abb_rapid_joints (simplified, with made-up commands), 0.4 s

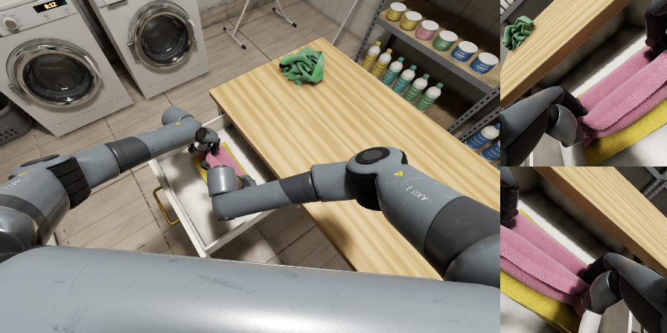R joints 54 8 -105 78 41 -79 152, 404 70 720, -16 20 -97, 62 -74 -25, 8, tips 17 38 122, 25 62 124, 6 63 124, -13 57 121. L joints 34 38 -61 69 63 -42 -19, 562 204 717, -16 19 -97, -62 74 25, 6, tips 16 -37 123, 25 -59 125, 6 -61 124, -13 -54 121. Torso joints 746. Base. Head 5 62. Camera 114 6 1482, 47 4 -88, 9 -100 0
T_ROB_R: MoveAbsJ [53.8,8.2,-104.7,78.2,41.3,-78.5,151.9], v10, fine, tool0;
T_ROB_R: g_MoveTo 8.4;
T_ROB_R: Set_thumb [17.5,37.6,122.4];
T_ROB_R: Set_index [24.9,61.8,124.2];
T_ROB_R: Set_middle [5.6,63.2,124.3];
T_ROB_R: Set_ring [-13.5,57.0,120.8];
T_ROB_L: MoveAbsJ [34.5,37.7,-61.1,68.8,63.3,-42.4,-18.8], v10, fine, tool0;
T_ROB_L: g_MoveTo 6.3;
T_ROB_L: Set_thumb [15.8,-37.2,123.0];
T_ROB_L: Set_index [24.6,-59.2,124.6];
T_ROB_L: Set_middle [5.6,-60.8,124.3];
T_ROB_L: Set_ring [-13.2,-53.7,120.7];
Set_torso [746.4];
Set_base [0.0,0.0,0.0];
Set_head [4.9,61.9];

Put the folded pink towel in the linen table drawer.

T_ROB_R: MoveAbsJ [53.4,1.6,-108.6,71.9,38.8,-85.0,154.8], v80, fine, tool0;
T_ROB_R: g_MoveTo 0.0;
T_ROB_R: Set_thumb [20.5,63.2,110.5];
T_ROB_R: Set_index [24.0,45.9,118.2];
T_ROB_R: Set_middle [5.6,54.6,120.9];
T_ROB_R: Set_ring [-13.5,56.7,120.7];
T_ROB_L: MoveAbsJ [29.6,40.5,-57.6,71.8,68.7,-33.4,-26.5], v50, fine, tool0;
T_ROB_L: g_MoveTo 0.0;
T_ROB_L: Set_thumb [20.7,-65.4,110.1];
T_ROB_L: Set_index [23.5,-42.1,117.5];
T_ROB_L: Set_middle [5.6,-52.1,120.7];
T_ROB_L: Set_ring [-13.2,-53.4,120.6];
Set_base [0.3,0.0,0.0];
Set_head [4.8,61.8];
